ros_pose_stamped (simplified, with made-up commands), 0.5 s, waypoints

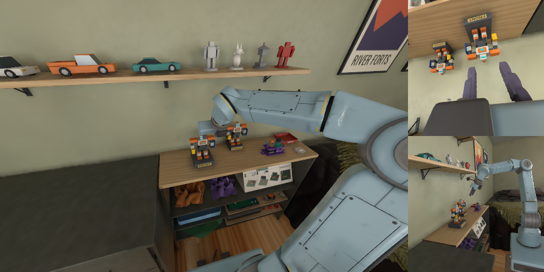R 480 8 283, 51 1 -86, -3 100 0, 39. Base. Camera 27 164 586, 81 -20 -55, -23 -97 0
pose: {position: {x: 0.4795, y: 0.0084, z: 0.2829}, orientation: {x: -0.015, y: 0.965, z: 0.003, w: 0.263}}
gripper: {position: 0.0390}
base: {forward: 0.0000, left: 0.0000, turn_left: 0.000}

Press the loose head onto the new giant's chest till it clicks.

finished: true
